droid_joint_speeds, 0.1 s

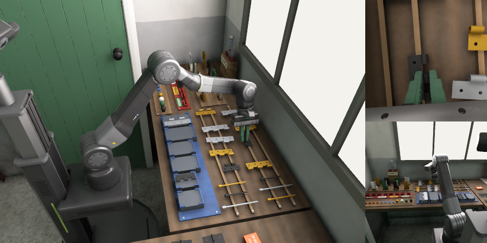R joints -12 52 58 -17 74 107, 698 9 21, 0 -30 -96, -100 -1 0, 10. Torso joints 359. Base. Camera 279 -835 881, 13 76 -64, 98 -18 -2

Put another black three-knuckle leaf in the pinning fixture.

[0.01, -0.04, -0.02, 0.00, 0.06, -0.03, 1.00, 0.000, 0.000, 0.000, 0.00]
